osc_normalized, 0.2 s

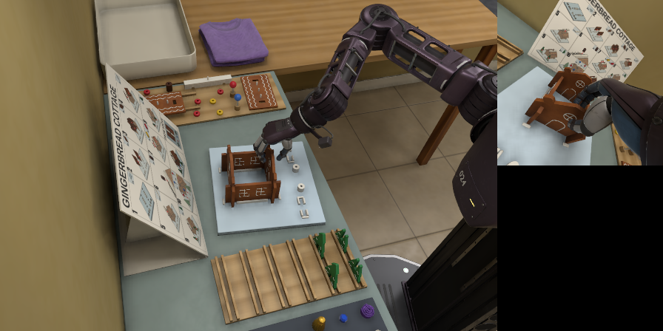R 523 -149 968, 9 3 -100, 99 4 9, 26, tips 12 19 104, 21 57 105, 6 58 105, -8 35 50, -18 34 45. Base. Camera 617 494 1750, -4 -62 -79, -100 0 5

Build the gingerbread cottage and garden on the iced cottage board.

[0.000, 0.000, 0.000, 0.000, 0.000, 0.000, 0.33, 0.000, 0.006, 0.002, -0.007, -0.002, 0.005, 0.000, 0.000, 0.000, 0.000, 0.002, 0.010, 0.000, 0.000, 0.007, 0.000, 0.000, 0.000]
